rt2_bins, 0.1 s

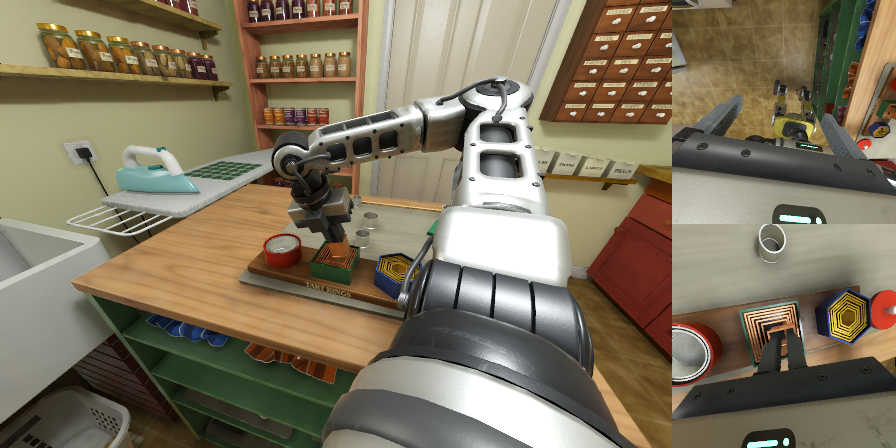R 287 -426 113, -19 -35 -92, -93 -24 29, 10. L 366 169 456, 0 0 -100, 0 -100 0, 110. Base. Head -59 30. Camera 86 -78 385, 44 -75 -49, -86 -51 0

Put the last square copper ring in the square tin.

0 127 129 130 128 128 128 227 128 128 128 128 128 128 0 128 128 128 128 128
